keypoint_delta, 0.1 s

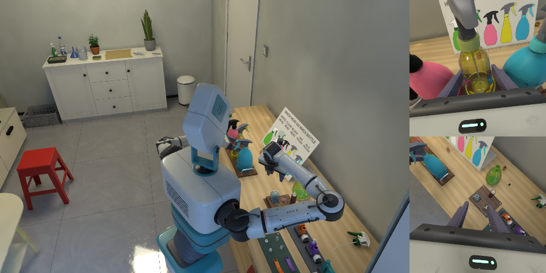R 319 958 1045, 23 89 40, 79 7 -61, 56. L 222 1157 1540, 82 55 19, 22 1 -98, 82. Base. Camera 1239, -1 57 82, 100 2 0

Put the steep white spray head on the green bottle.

R500500500 L495495498 B500500500
